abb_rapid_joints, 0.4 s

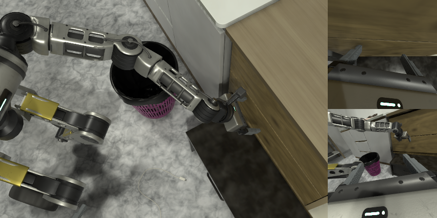R joints -2 33 3 107 -67 76 -74, 380 -160 252, 18 98 -11, 98 -18 -1, 110. L joints 64 19 -75 43 25 -57 -105, 692 293 124, 57 38 -72, 55 -83 0, 110. Torso joints 23. Camera 688 -132 1141, -25 33 -91, 94 31 -14
T_ROB_R: MoveAbsJ [-2.2,32.6,3.2,106.6,-66.8,75.6,-73.9], vmax, fine, tool0;
T_ROB_R: g_MoveTo 110.0;
T_ROB_L: MoveAbsJ [63.5,19.5,-74.8,42.7,25.4,-56.6,-105.2], vmax, fine, tool0;
T_ROB_L: g_MoveTo 110.0;
Set_torso [23.3];

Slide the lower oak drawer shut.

T_ROB_L: MoveAbsJ [62.4,23.5,-75.2,55.6,23.2,-63.7,-100.8], vmax, fine, tool0;
